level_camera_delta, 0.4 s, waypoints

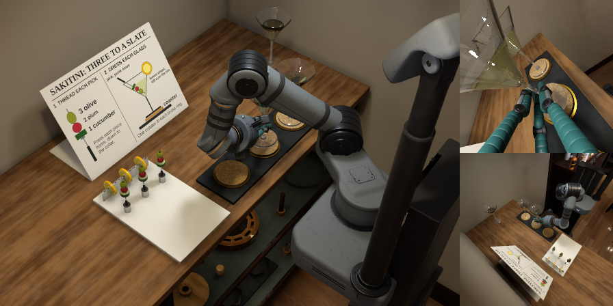R 114 1275 1324, 47 50 73, 84 0 -55, 15. Camera 1369, 1 73 69, 100 -1 0

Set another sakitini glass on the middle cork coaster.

R500510498500500500495
